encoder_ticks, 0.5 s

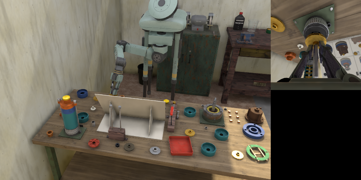R joints 105 95 -84 124 -101 70 -139, 629 -304 130, 45 -15 -88, 32 95 0, 19. Torso joints 618. Base. Camera 2135 210 1142, -83 -18 -53, -21 98 0
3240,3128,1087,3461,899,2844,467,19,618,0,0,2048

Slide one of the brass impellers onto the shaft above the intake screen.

3240,3097,1048,3467,849,2832,475,15,619,0,0,2048
